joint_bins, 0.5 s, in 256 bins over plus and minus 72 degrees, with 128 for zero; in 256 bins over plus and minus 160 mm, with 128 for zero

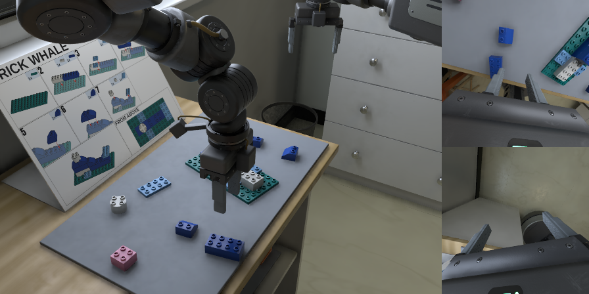R joints 35 -4 -3 67 -6 -102 46, 620 -204 125, 0 0 -100, -59 -81 0, 110. L joints 69 53 -123 127 -53 -38 2, 277 333 89, 0 0 -100, 47 -88 0, 46. Torso joints 866. Base. Camera -245 713 637, 68 -47 -56, -57 -82 0

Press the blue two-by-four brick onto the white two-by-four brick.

128 128 128 128 128 128 128 255 114 138 128 122 147 123 114 106 127 128 128 128
